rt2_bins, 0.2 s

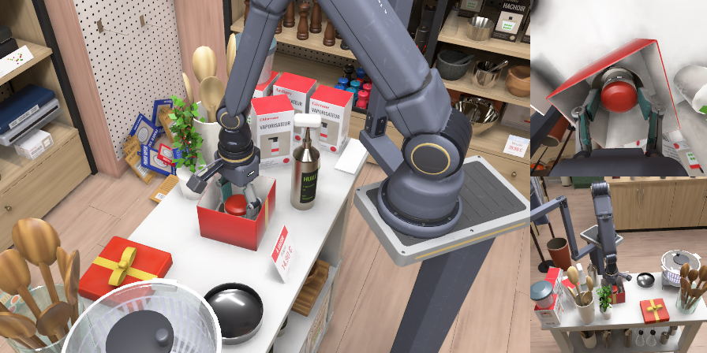R 350 -214 54, 0 0 -100, 44 -90 0, 62. Camera 532 431 761, -25 -68 -69, -94 34 0

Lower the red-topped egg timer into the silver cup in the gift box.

0 128 128 146 128 128 128 90
